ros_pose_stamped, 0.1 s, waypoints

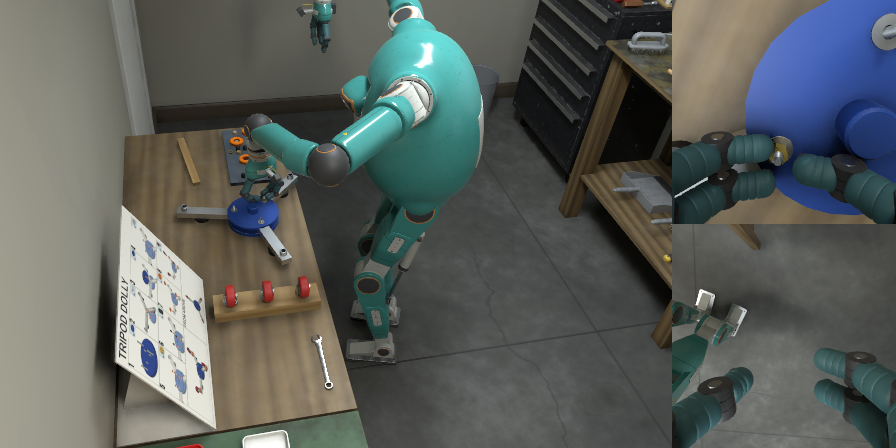R 307 -310 210, 0 0 -100, 47 -88 0, 40, tips 0 -29 145, 12 28 146, -12 28 146. L 374 319 37, -1 0 -100, 71 70 -1, 10, tips 0 14 129, 12 -14 131, -12 -12 130. Base. Camera 47 1694 1187, 6 -75 -66, -99 -13 5
right_pose: {position: {x: 0.3067, y: -0.3097, z: 0.2102}, orientation: {x: -0.970, y: -0.242, z: -0.001, w: 0.002}}
right_gripper: {position: 0.0396}
right_thumb: {thumb_x: 0.0000, thumb_y: -0.0290, thumb_z: 0.1453}
right_index: {index_x: 0.0115, index_y: 0.0277, index_z: 0.1465}
right_middle: {middle_x: -0.0115, middle_y: 0.0277, middle_z: 0.1463}
left_pose: {position: {x: 0.3735, y: 0.3192, z: 0.0375}, orientation: {x: -0.385, y: -0.923, z: 0.004, w: 0.004}}
left_gripper: {position: 0.0098}
left_thumb: {thumb_x: 0.0000, thumb_y: 0.0138, thumb_z: 0.1295}
left_index: {index_x: 0.0115, index_y: -0.0142, index_z: 0.1314}
left_middle: {middle_x: -0.0115, middle_y: -0.0120, middle_z: 0.1302}
base: {forward: 0.0000, left: 0.0000, turn_left: 0.000}

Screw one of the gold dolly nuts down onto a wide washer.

right_pose: {position: {x: 0.3071, y: -0.3105, z: 0.2099}, orientation: {x: -0.971, y: -0.238, z: -0.005, w: 0.004}}
right_gripper: {position: 0.0393}
right_thumb: {thumb_x: 0.0000, thumb_y: -0.0291, thumb_z: 0.1452}
right_index: {index_x: 0.0115, index_y: 0.0275, index_z: 0.1464}
right_middle: {middle_x: -0.0115, middle_y: 0.0283, middle_z: 0.1463}
left_pose: {position: {x: 0.3747, y: 0.3181, z: 0.0374}, orientation: {x: -0.380, y: -0.925, z: 0.004, w: 0.003}}
left_gripper: {position: 0.0093}
left_thumb: {thumb_x: 0.0000, thumb_y: 0.0142, thumb_z: 0.1289}
left_index: {index_x: 0.0115, index_y: -0.0120, index_z: 0.1303}
left_middle: {middle_x: -0.0115, middle_y: -0.0123, middle_z: 0.1304}
base: {forward: 0.0002, left: 0.0003, turn_left: 0.000}
